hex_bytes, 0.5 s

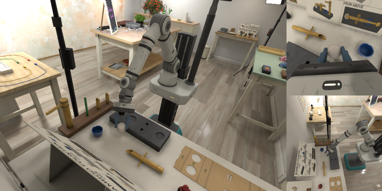R -54 572 540, -6 73 -68, -100 0 8, 44. Base. Camera 647, 6 56 82, 99 -10 0

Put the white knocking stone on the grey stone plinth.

8FE2556F1978810685B0D800800800
